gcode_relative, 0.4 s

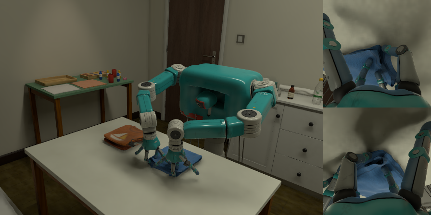R 523 -23 19, -15 2 -99, -97 -20 14, 32, tips 0 -23 123, 94 0 111, 0 22 123, -94 0 110. L 519 113 18, -14 -6 -99, 89 43 -15, 31, tips 0 23 123, 97 0 108, 0 -22 123, -95 0 110. Base. Camera 1294 717 655, -70 -63 -33, -68 74 3

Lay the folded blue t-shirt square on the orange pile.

T1 G91 G1 X-0.3 Y0.5 Z-1.4 A-0.2 B0.3 C0.0 S33.8
T1 M100 (middle) 0.0 1.4 0.8
T2 G91 G1 X0.3 Y0.0 Z-1.7 A0.0 B0.3 C0.0 S32.0
